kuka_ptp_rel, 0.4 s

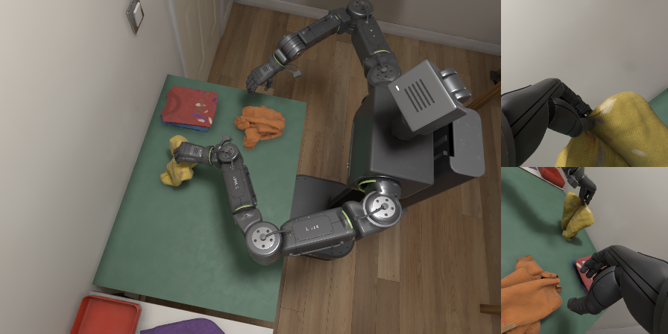R joints 64 76 -66 128 73 -52 17, 456 -218 197, 6 5 -100, 79 60 8, 44, tips 13 11 104, 18 67 105, 3 67 105, -10 68 102, -23 70 91. L joints 83 32 -100 95 7 -63 95, 671 89 186, 56 0 -83, -83 0 -56, 0, tips 12 -31 104, 18 -44 106, 3 -42 107, -11 -38 103, -23 -40 92. Torso joints 708. Base. Camera 417 459 1155, 1 -36 -93, -98 -20 7

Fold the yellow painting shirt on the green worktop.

R: PTP_REL {A1 0.17, A2 -5.41, A3 -0.48, A4 0.32, A5 -5.85, A6 -3.92, A7 6.97}
R: GRIP(44.3)
L: PTP_REL {A1 -4.67, A2 1.84, A3 -1.41, A4 5.81, A5 -6.67, A6 -4.67, A7 3.77}
